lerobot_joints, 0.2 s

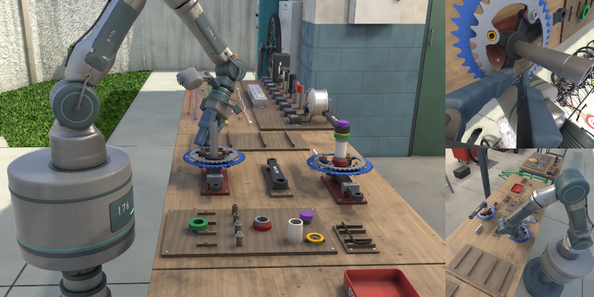R joints -39 27 116 -18 71 -108, 346 160 91, -23 -56 -80, -30 -74 61, 14. Torso joints 159. Base. Camera 756 -1114 513, -25 92 -32, 97 26 0
{"j1.pos": -38.8, "j2.pos": 27.4, "j3.pos": 116.3, "j4.pos": -18.1, "j5.pos": 70.8, "j6.pos": -107.6, "grip.pos": 15, "t1.pos": 158.6, "forward.pos": 0.0, "left.pos": 0.0, "turn_left.pos": 0.0}

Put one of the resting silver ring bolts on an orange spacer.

{"j1.pos": -38.8, "j2.pos": 27.6, "j3.pos": 116.4, "j4.pos": -18.1, "j5.pos": 70.5, "j6.pos": -107.5, "grip.pos": 10, "t1.pos": 158.6, "forward.pos": -0.1, "left.pos": 0.0, "turn_left.pos": 0.0}
